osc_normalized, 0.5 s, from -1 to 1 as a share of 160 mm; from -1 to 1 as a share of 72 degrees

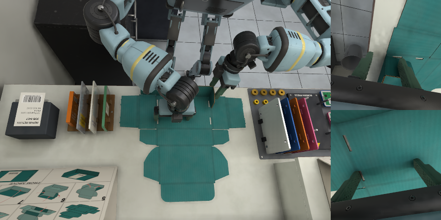R 594 -101 15, 4 0 -100, -14 99 0, 110. L 470 51 40, 27 -14 -95, 96 13 26, 53. Base. Camera 815 -180 724, -33 7 -94, -9 99 10

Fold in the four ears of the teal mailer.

[0.000, 0.000, 0.000, 0.000, 0.000, 0.000, -1.00, 0.037, -0.187, 0.000, -0.003, 0.000, 0.002, 0.59, 0.000, 0.000, 0.000]
